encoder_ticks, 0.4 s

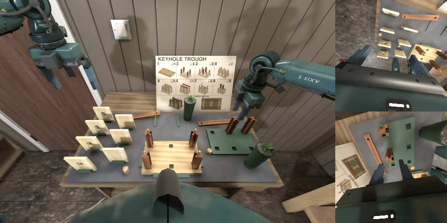R joints 89 53 -93 93 -91 86 -52, 493 -285 165, 0 0 -100, -100 -3 0, 43. L joints 106 54 -90 93 -80 102 -140, 475 295 310, -1 0 -100, 0 -100 0, 110. Torso joints 445. Base. Head 0 45. Camera 111 0 555, 71 0 -71, 0 -100 0
3059,2651,987,3109,1016,3025,1461,43,3250,2665,1021,3109,1141,3210,458,110,445,0,0,2048,2049,2560

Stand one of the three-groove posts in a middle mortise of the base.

3040,2651,981,3100,1000,3003,1475,43,3250,2665,1021,3109,1141,3210,458,110,445,0,0,2048,2049,2560
